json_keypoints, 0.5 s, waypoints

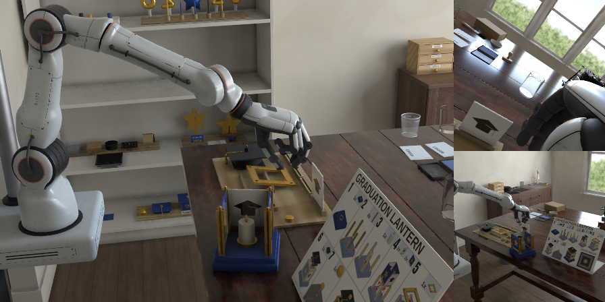R 699 -91 186, 21 3 -98, 98 -7 20, 18, tips 21 47 176, 34 86 178, 9 87 178, -14 57 94, -30 55 84. Base. Camera 405 -1478 778, 9 93 -37, 99 -12 -4
{"arm": {"points": [673.9, -95.2, 303.8, 679.9, -89.9, 182.5, 717.3, -92.6, 190.3], "thumb": [20.7, 46.6, 176.2], "index": [33.7, 85.6, 177.5], "middle": [8.5, 86.6, 177.7], "ring": [-13.9, 57.2, 93.6], "little": [-30.1, 55.4, 84.4]}, "base": [0.0, 0.0, 0.000]}

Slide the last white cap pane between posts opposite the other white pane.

{"arm": {"points": [795.0, -23.4, 287.8, 780.6, -22.8, 167.2, 818.7, -21.9, 168.7], "thumb": [20.8, 46.6, 176.2], "index": [33.7, 85.7, 177.5], "middle": [8.5, 86.7, 177.7], "ring": [-13.9, 58.0, 93.1], "little": [-29.7, 55.5, 83.9]}}
